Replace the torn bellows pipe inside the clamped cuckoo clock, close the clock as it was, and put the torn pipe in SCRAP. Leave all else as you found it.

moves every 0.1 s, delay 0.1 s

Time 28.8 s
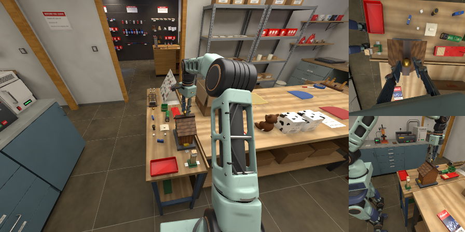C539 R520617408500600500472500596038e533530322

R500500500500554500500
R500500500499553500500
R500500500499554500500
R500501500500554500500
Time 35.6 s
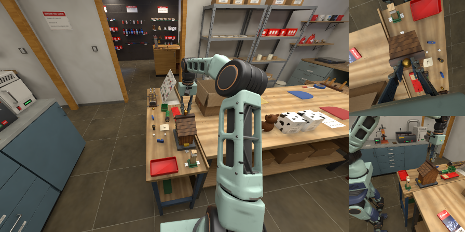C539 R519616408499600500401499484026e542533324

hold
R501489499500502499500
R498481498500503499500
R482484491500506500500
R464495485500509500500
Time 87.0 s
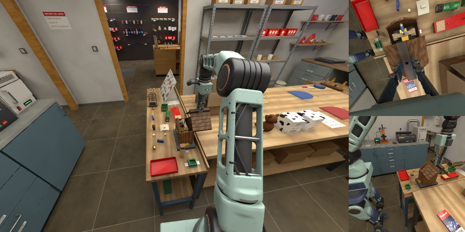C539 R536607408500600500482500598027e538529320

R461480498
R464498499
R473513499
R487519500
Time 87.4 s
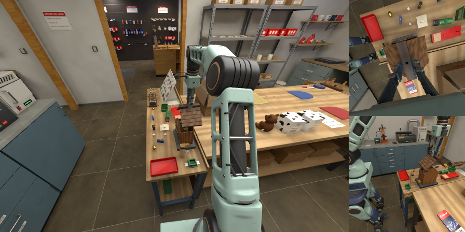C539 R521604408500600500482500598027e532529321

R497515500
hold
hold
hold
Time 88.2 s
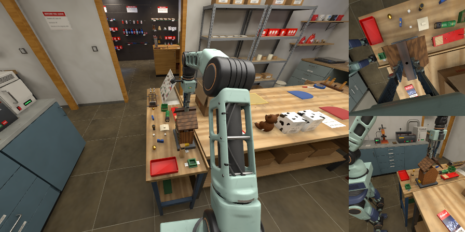C539 R519610408500600500482500598027e532529321

R500514500
R500512500
R500512500
R500513499
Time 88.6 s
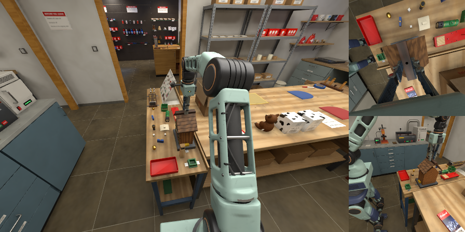C539 R519616408500600500482500598027e532530322

R500514500
R500515500
R500513500
R500509500
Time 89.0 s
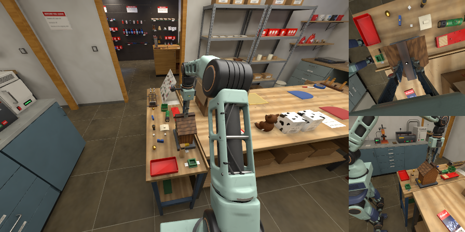C539 R519623408500600500482500598027e532531323

hold
hold
R500500500500500500523
hold
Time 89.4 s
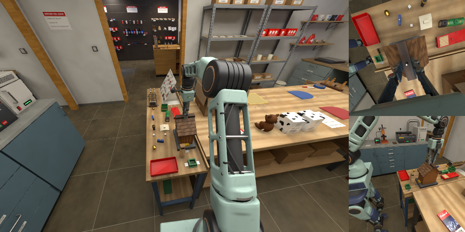C539 R519623408500600500482500598030e532531323

hold
R500498500
R500490500
R500480499
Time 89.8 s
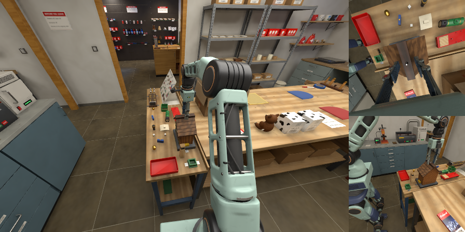C539 R519622408500600500482500598050e532531323

R498470498500498500500
R493468497500495500500
R477482491500491500500
R461501484500488500500
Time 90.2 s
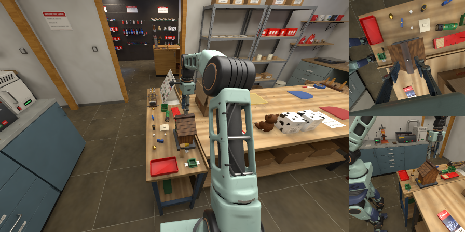C539 R512611405499600501473499596050e530528320

R454514480499487499500
R455519480500488499500
R455522481500489500500
R454524481500489501500
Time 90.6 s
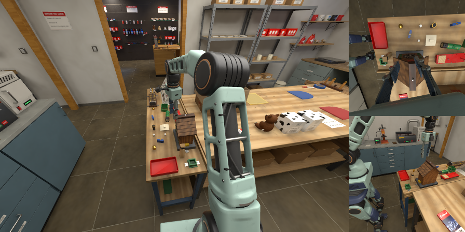C539 R492619396500600500456500590050e524526317

R457526482500489500500
R459530483500489500500
R462535484500488501500
R467539486500487501500
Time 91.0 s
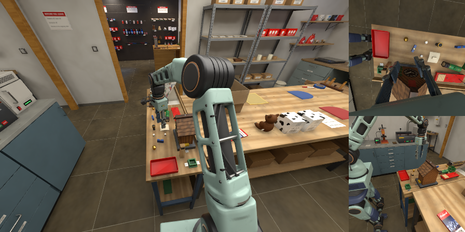C539 R476631390500600500442500582050e517528319

R472544488500487500500
R477548492500488500500
R484551494500488501500
R490548496500489501500
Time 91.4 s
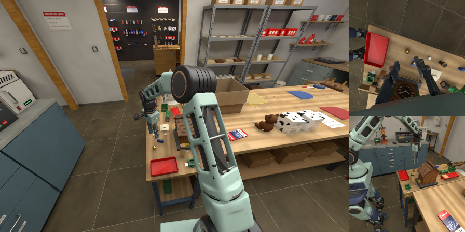C539 R466652385500600500428500569050e512537325

R495539498500491500500
R498527499501494500500
R500513500
hold
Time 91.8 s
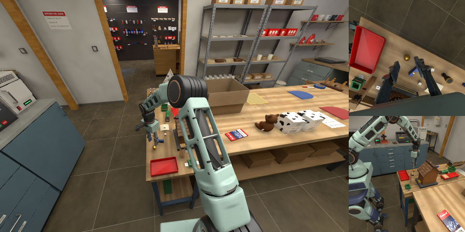C539 R465665385500600500421500562050e509542329

R500500500
hold
hold
R500509501500500500496
R500518501
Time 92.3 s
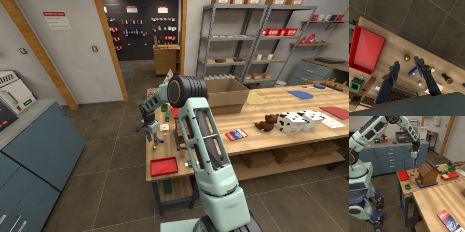C539 R464667385500600500421500562047e509543330

R500526500
R500526500
R500522500
R500515500
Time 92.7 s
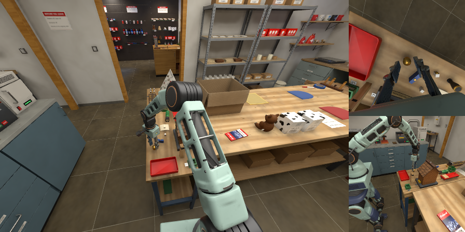C539 R465678385500600500421500562046e507549333

R500507500
hold
R500500500
hold
hold
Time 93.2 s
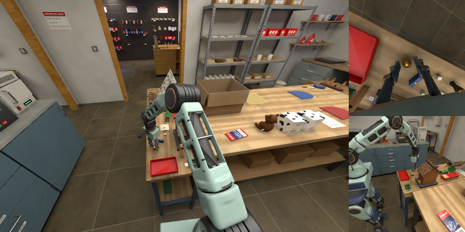C539 R465679385500600500421500562046e507550334

R500500500500500500460
R500500500500500500460
R500500500500500500460
R500500500500500500463
hold
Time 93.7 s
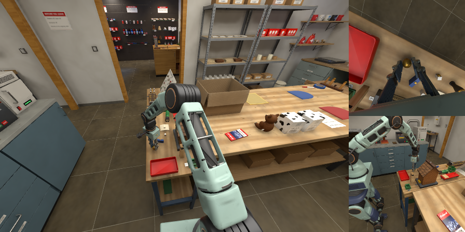C539 R465679385500600500421500562027e507550334

hold
R500498500
R500490500
R500479500500499500500
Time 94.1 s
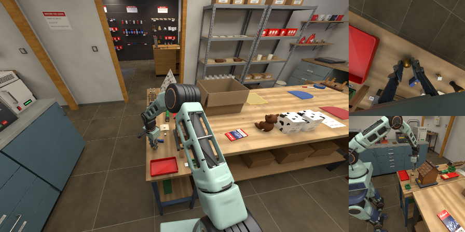C539 R465678385500600500421500562026e507549333

R501465500500495500500
R503454501499491500500
R506449502499490500500e512476485
R509448504499489500500
